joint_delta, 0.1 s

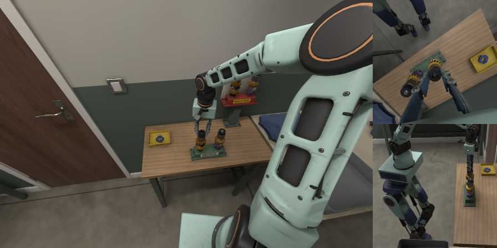R joints 25 30 49 111 -30 52 -136, 465 103 215, 1 -1 -100, 9 100 -1, 35. Torso joints 412. Base. Camera 0 142 750, 69 6 -72, 9 -100 0

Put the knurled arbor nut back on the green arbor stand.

R495506495502493493505466 B500500500
